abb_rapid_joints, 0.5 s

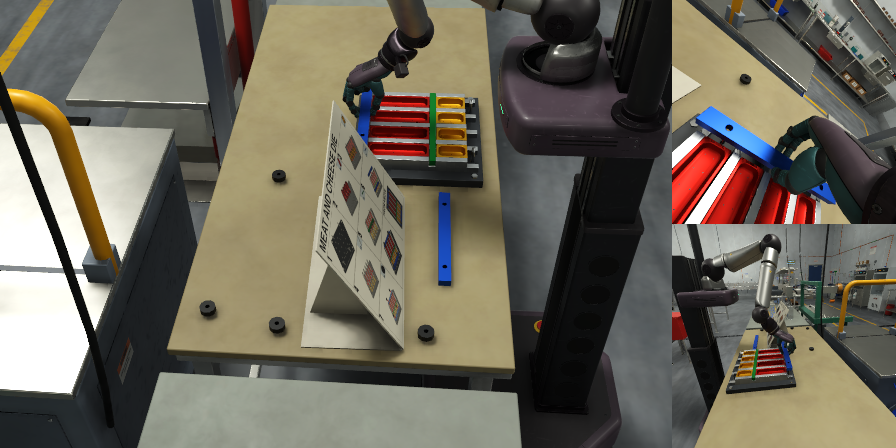R joints 16 75 -34 106 -51 -57 37, 429 -257 941, 1 0 -100, 100 -1 1, 19, tips 15 27 124, 24 61 125, 6 61 125, -10 43 56, -22 42 50. Torso joints 934. Base. Camera 324 1269 2058, 9 -71 -70, -100 -9 -3
MoveAbsJ [16.5,74.6,-34.0,106.1,-51.3,-56.9,36.6], vmax, fine, tool0;
g_MoveTo 19.4;
Set_thumb [15.0,26.9,124.4];
Set_index [24.3,61.2,125.1];
Set_middle [6.4,61.4,125.4];
Set_ring [-10.0,43.3,55.5];
Set_little [-21.9,41.8,50.5];
Set_torso [934.2];
Set_base [0.0,0.0,0.0];

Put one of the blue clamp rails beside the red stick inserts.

MoveAbsJ [16.1,76.0,-33.5,105.0,-49.2,-55.7,35.7], vmax, fine, tool0;
g_MoveTo 4.8;
Set_thumb [17.7,50.2,116.7];
Set_index [22.0,51.1,121.6];
Set_middle [5.4,49.3,120.3];
Set_ring [-10.2,43.6,55.3];
Set_little [-21.6,41.8,50.5];
Set_base [0.0,-0.1,0.0];
